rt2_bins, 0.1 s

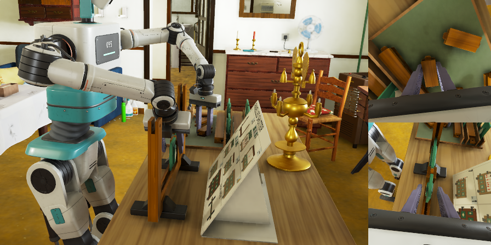R 443 -212 121, -5 62 -79, 100 8 1, 42. L 459 262 29, 0 1 -100, -95 30 0, 37. Base. Camera 725 -1309 546, -21 93 -29, 97 23 3

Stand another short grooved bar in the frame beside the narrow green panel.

0 128 128 128 128 128 128 155 128 128 128 128 128 128 249 128 128 128
